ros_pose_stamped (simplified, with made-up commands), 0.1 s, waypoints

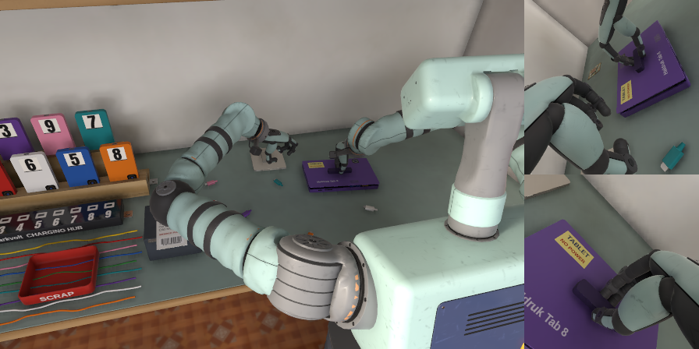R 579 -42 33, 1 0 -100, 99 -13 1, 11, tips 13 28 104, 17 51 105, 4 51 105. L 611 126 72, 4 -17 -98, -25 95 -18, 19, tips 14 -17 90, 14 -62 91, 6 -37 62. Base. Camera -170 377 683, 75 -19 -63, -23 -97 1
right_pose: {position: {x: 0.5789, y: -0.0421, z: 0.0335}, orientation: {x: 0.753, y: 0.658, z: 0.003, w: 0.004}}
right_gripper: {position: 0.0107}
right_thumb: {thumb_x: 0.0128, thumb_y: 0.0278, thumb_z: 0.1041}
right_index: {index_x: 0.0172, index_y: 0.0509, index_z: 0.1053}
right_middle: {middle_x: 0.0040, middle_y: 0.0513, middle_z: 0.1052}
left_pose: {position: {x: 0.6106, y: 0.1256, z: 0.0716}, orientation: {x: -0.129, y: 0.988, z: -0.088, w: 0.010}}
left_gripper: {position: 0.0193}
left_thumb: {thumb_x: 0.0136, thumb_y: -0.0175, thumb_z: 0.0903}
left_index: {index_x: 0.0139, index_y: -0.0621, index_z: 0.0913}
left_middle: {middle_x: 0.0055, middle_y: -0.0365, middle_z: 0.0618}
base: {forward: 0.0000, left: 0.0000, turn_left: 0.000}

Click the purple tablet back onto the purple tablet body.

right_pose: {position: {x: 0.5770, y: -0.0417, z: 0.0295}, orientation: {x: 0.752, y: 0.659, z: 0.007, w: 0.004}}
right_gripper: {position: 0.0000}
right_thumb: {thumb_x: 0.0149, thumb_y: 0.0459, thumb_z: 0.0967}
right_index: {index_x: 0.0166, index_y: 0.0389, index_z: 0.1007}
right_middle: {middle_x: 0.0041, middle_y: 0.0440, middle_z: 0.1023}
left_pose: {position: {x: 0.6107, y: 0.1250, z: 0.0711}, orientation: {x: -0.131, y: 0.988, z: -0.087, w: 0.010}}
left_gripper: {position: 0.0190}
left_thumb: {thumb_x: 0.0138, thumb_y: -0.0175, thumb_z: 0.0908}
left_index: {index_x: 0.0139, index_y: -0.0623, index_z: 0.0913}
left_middle: {middle_x: 0.0055, middle_y: -0.0366, middle_z: 0.0620}
base: {forward: 0.0000, left: 0.0002, turn_left: 0.000}
